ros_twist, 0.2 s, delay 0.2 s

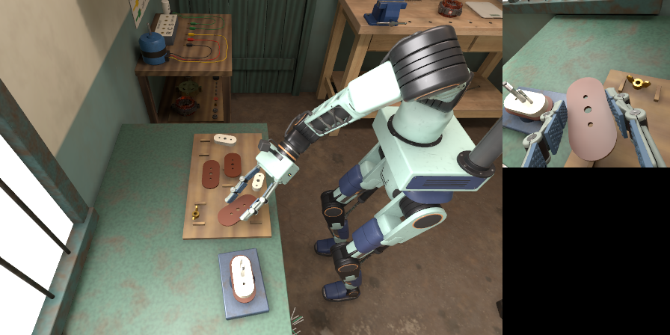R 531 185 122, 65 49 -58, 60 -80 -1, 57. Base. Camera 533 640 814, -4 -65 -76, -100 2 3

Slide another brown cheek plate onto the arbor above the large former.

twist: {linear: {x: -0.024, y: 0.065, z: 0.017}, angular: {x: 0.04, y: 0.00, z: 0.73}}
gripper: {position: 0.045}
cmd_vel: {linear: {x: 0.000, y: 0.000}, angular: {z: 0.00}}
